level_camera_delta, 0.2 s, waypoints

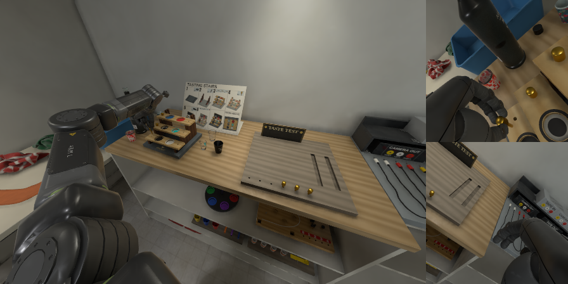R 473 278 37, 3 100 8, 37 -9 92, 72, tips 15 3 125, 24 90 126, 6 90 125, -10 40 66, -21 39 59. L -355 392 674, 0 100 0, 89 0 -46, 6, tips 15 -37 124, 24 -58 125, 6 -57 125, -10 -43 56, -22 -42 51. Base. Head 37 34. Camera 512, -2 59 80, 100 3 0

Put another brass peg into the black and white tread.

R500500500500500500500t500500500i500500500m500500500r500500499l500500499 L486512510501497500494t501486495i498508498m500507497r500501500l500500501 B500500500
